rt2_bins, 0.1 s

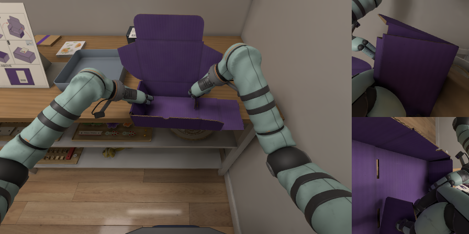R 591 -74 893, 55 3 -84, -33 93 -18, 0, tips 19 35 103, 17 44 105, 4 36 103. L 584 127 861, 54 -4 -84, 4 100 -3, 22, tips 13 -22 104, 18 -56 104, 3 -57 104. Base. Head 0 40. Camera 185 0 1285, 61 0 -79, 0 -100 0

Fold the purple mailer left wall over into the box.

0 128 128 128 128 128 128 255 128 128 128 128 128 128 128 128 128 128 128 128 128 128 128 255 129 124 124 128 131 126 129 130 127 128 128 128 128 128
